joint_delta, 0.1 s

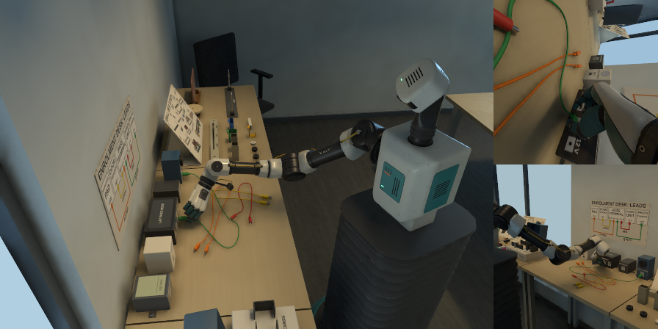R joints 36 38 63 72 -64 -107, 613 -480 34, 61 -22 -76, 34 94 0, 13, tips 15 28 124, 16 67 126, 6 44 74, -10 41 66, -22 39 59. Torso joints 305. Base. Camera 841 603 1048, -34 -75 -58, -91 42 -1

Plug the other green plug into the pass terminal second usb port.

R506498486502501489497t500503501i500494500m500500501r500500500l501500499
